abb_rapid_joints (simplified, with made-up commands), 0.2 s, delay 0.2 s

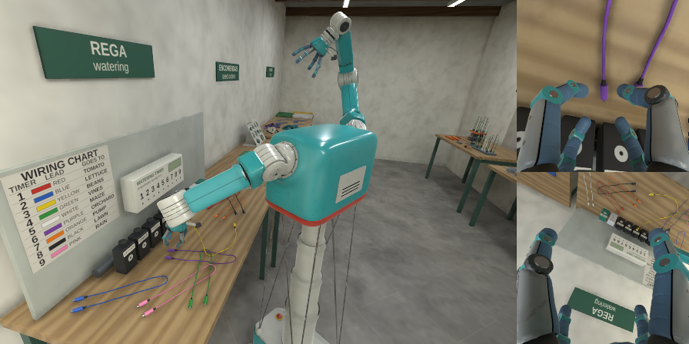R joints 132 64 -42 90 114 -115 -26, 287 -184 818, 57 28 -77, -26 95 15, 126, tips 0 -73 123, 72 0 123, 0 72 123, -72 0 123. L joints 27 63 -52 95 50 -69 45, 420 444 56, 15 17 -97, -98 -8 -17, 49, tips 0 31 123, 31 0 123, 0 -31 123, -31 0 123. Torso joints 607. Base. Camera -511 839 777, 67 -64 -36, -68 -73 5
T_ROB_R: MoveAbsJ [132.1,64.1,-41.7,90.3,114.3,-115.4,-26.3], v10, fine, tool0;
T_ROB_R: g_MoveTo 126.1;
T_ROB_R: Set_thumb [0.0,-72.5,123.2];
T_ROB_R: Set_index [72.4,0.0,123.3];
T_ROB_R: Set_middle [0.0,72.4,123.3];
T_ROB_R: Set_ring [-72.4,0.0,123.3];
T_ROB_L: MoveAbsJ [27.2,62.5,-52.1,94.7,49.7,-68.9,44.9], v10, fine, tool0;
T_ROB_L: g_MoveTo 48.9;
T_ROB_L: Set_thumb [0.0,31.1,122.8];
T_ROB_L: Set_index [31.4,0.0,122.8];
T_ROB_L: Set_middle [0.0,-31.1,123.3];
T_ROB_L: Set_ring [-31.3,0.0,122.8];
Set_torso [606.8];
Set_base [0.0,0.0,0.0];

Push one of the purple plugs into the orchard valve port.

T_ROB_L: MoveAbsJ [26.1,59.1,-53.2,90.0,46.6,-66.4,45.5], v150, fine, tool0;
T_ROB_L: g_MoveTo 35.0;
T_ROB_L: Set_thumb [0.0,24.3,122.8];
T_ROB_L: Set_index [24.9,0.0,122.8];
T_ROB_L: Set_middle [0.0,-23.0,123.3];
T_ROB_L: Set_ring [-24.9,0.0,122.8];
